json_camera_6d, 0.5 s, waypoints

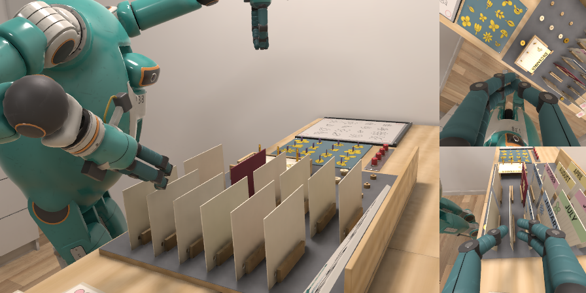R -109 47 693, 45 41 79, 85 6 -52, 14, tips 0 -16 145, 12 15 146, -12 14 146. L 107 -265 1105, 5 96 26, 3 26 -96, 0, tips 0 5 145, 12 -3 146, -12 -3 146. Base. Camera 375, -5 -96 -26
{"right": {"position": [-0.109, 0.047, 0.693], "rotation": [0.260, -0.912, 0.317, 0.853, 0.064, -0.517], "gripper": 0.014, "thumb": [0.000, -0.016, 0.145], "index": [0.012, 0.015, 0.146], "middle": [-0.012, 0.014, 0.146]}, "left": {"position": [0.107, -0.265, 1.105], "rotation": [0.998, -0.056, 0.016, 0.030, 0.263, -0.964], "gripper": 0.000, "thumb": [0.000, 0.005, 0.145], "index": [0.012, -0.003, 0.146], "middle": [-0.012, -0.003, 0.146]}, "base": [0.000, 0.000, 0.000]}

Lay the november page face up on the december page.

{"right": {"position": [-0.108, 0.082, 0.703], "rotation": [0.260, -0.912, 0.318, 0.853, 0.062, -0.518], "gripper": 0.014, "thumb": [0.000, -0.015, 0.145], "index": [0.012, 0.014, 0.146], "middle": [-0.012, 0.013, 0.146]}, "left": {"position": [0.107, -0.265, 1.105], "rotation": [0.998, -0.056, 0.016, 0.030, 0.263, -0.964], "gripper": 0.000, "thumb": [0.000, 0.004, 0.144], "index": [0.012, -0.002, 0.146], "middle": [-0.012, -0.002, 0.146]}, "base": [0.000, 0.000, 0.000]}
